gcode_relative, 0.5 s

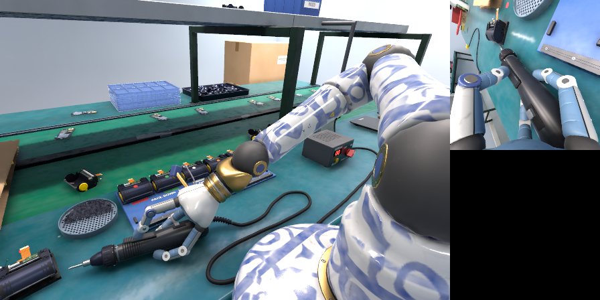R 391 167 23, 22 78 -58, -14 -57 -81, 41, tips 0 -38 146, 21 11 146, -20 11 146. Base. Camera 41 283 399, 69 -57 -44, -63 -78 3

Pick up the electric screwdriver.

G91 G1 X8.5 Y-5.5 Z45.3 A-7.6 B-1.5 C3.8 S21.7
M100 (thumb) 0.0 12.4 -5.1
M100 (index) -14.0 -7.5 -12.6
M100 (middle) 13.7 -7.7 -12.5
